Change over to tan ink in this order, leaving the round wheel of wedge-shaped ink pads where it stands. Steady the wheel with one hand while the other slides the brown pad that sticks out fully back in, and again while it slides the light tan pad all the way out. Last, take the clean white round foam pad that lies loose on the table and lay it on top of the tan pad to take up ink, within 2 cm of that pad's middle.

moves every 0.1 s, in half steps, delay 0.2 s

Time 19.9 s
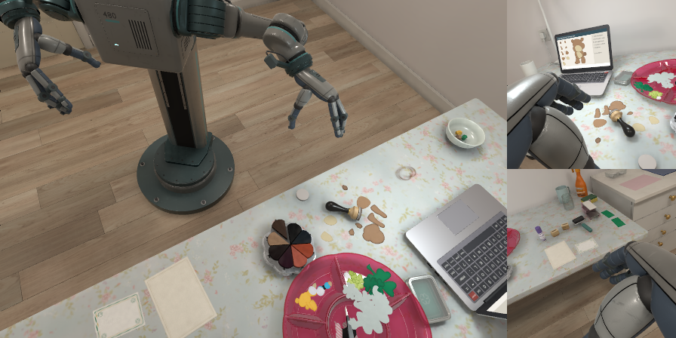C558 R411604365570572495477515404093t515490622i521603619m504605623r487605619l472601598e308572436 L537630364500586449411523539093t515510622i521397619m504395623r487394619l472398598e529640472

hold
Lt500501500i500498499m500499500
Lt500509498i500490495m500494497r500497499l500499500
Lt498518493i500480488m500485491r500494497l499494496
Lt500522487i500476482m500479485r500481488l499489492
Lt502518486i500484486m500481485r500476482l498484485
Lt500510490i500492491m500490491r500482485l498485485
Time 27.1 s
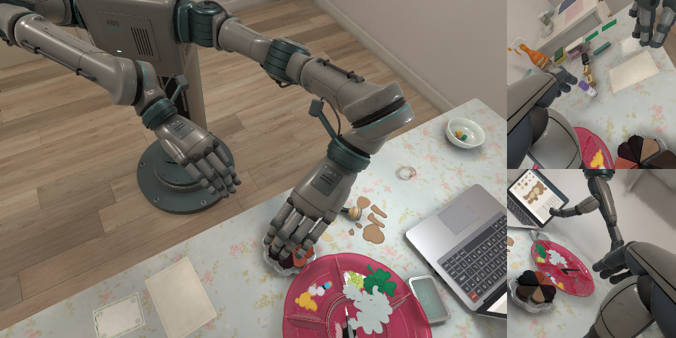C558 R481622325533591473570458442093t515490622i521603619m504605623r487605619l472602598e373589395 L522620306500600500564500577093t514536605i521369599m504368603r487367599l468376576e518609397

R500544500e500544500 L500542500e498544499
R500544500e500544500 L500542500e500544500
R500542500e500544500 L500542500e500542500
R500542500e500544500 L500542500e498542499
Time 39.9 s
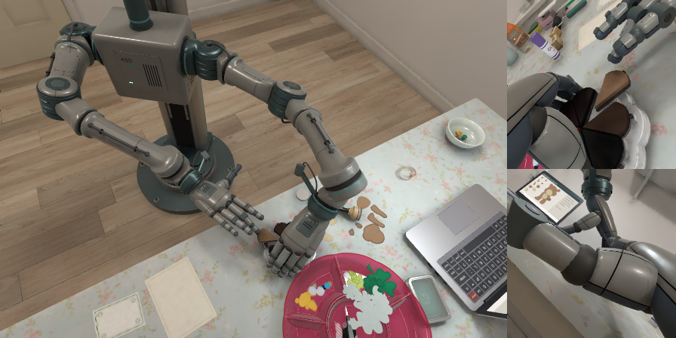C558 R493672322552577462562436455093t622508534i527640592m503632612r483641593l462621581e376640388 L525668306500600499562501578093t515517618i521386613m504385617r487387616l471396597e524645402

R479488503 Lt500496501i500502501m500501500r500502501
R458476501 Lt499501499i500499499m500499499r500499499l500499499
R437466494 L500500500t502503499i500497498m500497498r500497498l500497498
R419460485 L500492500t500505498i500495496m500495496r500497497l500495496
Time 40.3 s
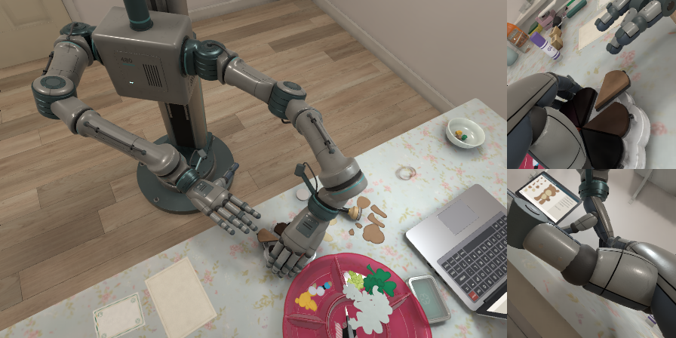C558 R490670322552577462562436455093t622508534i527640592m504635610r483641593l462621581e374639388 L525668306499600499563501578093t515517618i521386613m504385617r487387615l472396597e524645402

R412458473 L498470499t500513492i500486487m500487489r501485487l498485486
R414460467 L498452499t498516489i500486488m500490491r501483485l497483482
R427466469 L498440499t499512490i500491491m500490490r500487489
R439472472 L500436500i500497497m500495495
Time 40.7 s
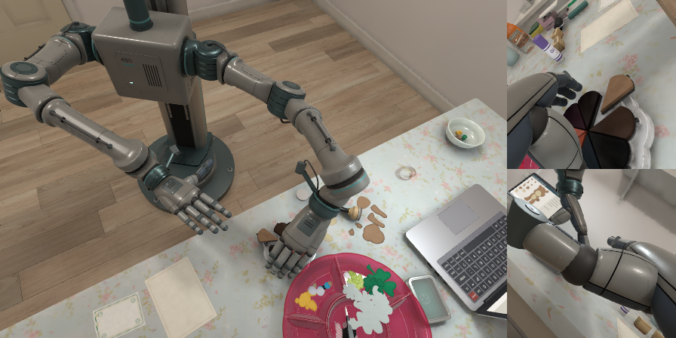C558 R473662318552577462562436455093t622508534i527640592m504635610r483641593l462621581e360630389 L525664306500600500562500578093t516527614i521375604m504375610r487376607l470385588e523644401

R457480481 L500446500t501503497e478474479
R470486487 L500462500e482482483
R486494493 L500484500e490492489
L500496500e498498496
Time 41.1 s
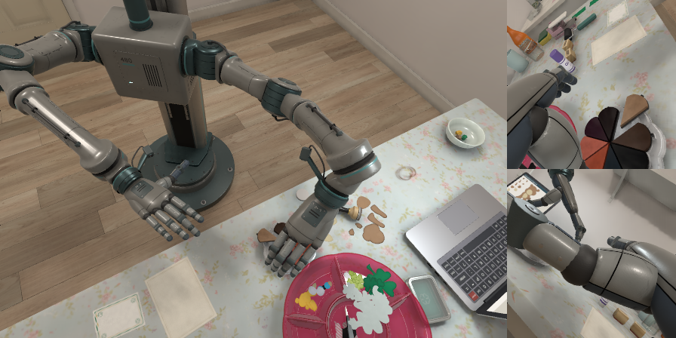C558 R462657313552577462562436455093t622508534i527640592m504636610r483641593l462621581e354621393 L525652306500600500562500578093t515536606i521370599m504369603r487368600l468376577e519638397

hold
hold
hold
Lt500498502i499503504m500506504r500501501
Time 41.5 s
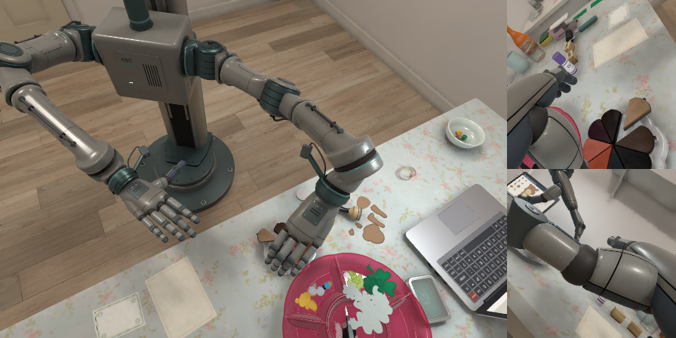C558 R460656312552577462562436455093t622508534i527640592m504636610r483641593l462621581e353620393 L525650306500600500562500578093t515537605i521369599m504369603r487368599l468376577e518637396

Lt500492509i497511511m500532512r499515509l500506507
Lt501482515i496516515m500568506r500562514l503533524
Lt501478514i496522515m502582483r502585494l508568519
Lt502482508i497518510m503561472r505579467l512578492
Lt499489503m502529478r504543465l510558472
